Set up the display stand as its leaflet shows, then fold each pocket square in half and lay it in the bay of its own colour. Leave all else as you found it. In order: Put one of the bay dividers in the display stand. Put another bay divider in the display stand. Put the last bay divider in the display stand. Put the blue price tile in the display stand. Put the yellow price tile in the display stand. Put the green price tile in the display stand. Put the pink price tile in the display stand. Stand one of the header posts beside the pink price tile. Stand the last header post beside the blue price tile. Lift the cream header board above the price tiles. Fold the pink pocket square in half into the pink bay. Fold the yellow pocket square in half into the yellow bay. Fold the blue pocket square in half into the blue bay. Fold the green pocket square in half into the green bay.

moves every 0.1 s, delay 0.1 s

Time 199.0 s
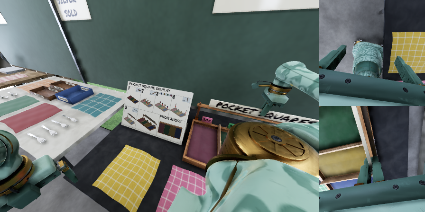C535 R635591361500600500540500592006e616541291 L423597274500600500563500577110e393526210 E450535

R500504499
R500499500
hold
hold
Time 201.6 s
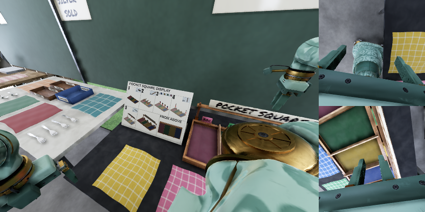C535 R628569348500600500554500584030e616525278 L423597274500600500563500577110e393526210 E450535

hold
hold
R496500498500502500520
R491501497500505500500
R485501494500509500500
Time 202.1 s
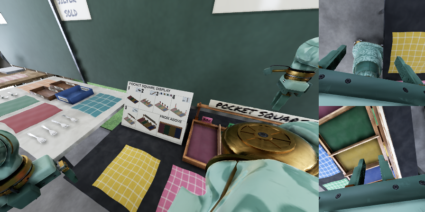C535 R628570348500600500554500584030e616524277 L423597274500600500563500577110e393526210 E450535

R480500492500512500500e501501490
R478500491500513500500e504515492
R478501492500513500500e505523494
R477501493501513500500e504524496
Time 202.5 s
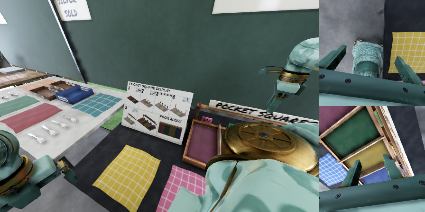C535 R619570345500600500568500573050e616526274 L423597274500600500563500577110e393526210 E450535

R477501492501513500500e503520497
R478501492500513500500e503517499
R479501492500513500500e502514500
R484501494500510500500e501510500
